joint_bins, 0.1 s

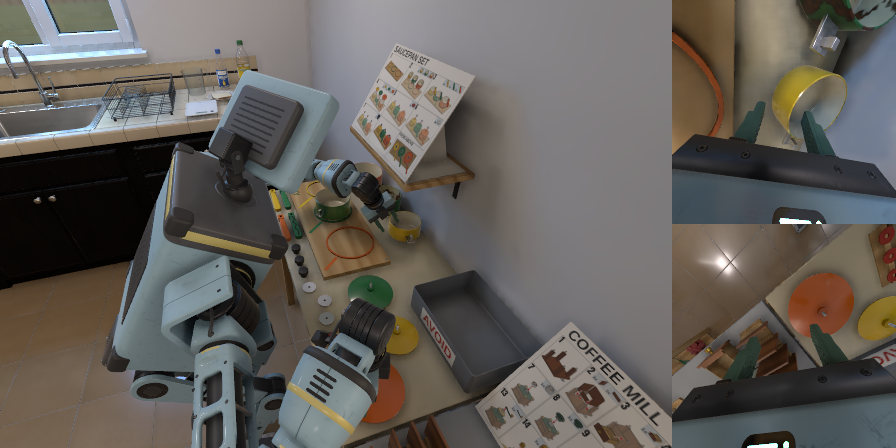R joints 142 100 -87 136 -77 107 -117, 299 -427 928, 0 0 -100, 41 91 0, 70. L joints 108 34 -77 97 53 -81 -29, 641 160 824, 49 0 -87, 87 -1 49, 51. Torso joints 315. Base. Camera 152 -728 1602, 24 75 -62, 95 -31 -1

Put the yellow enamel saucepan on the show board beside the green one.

128 128 128 128 128 128 128 162 130 119 129 107 144 121 114 102 128 128 128 128
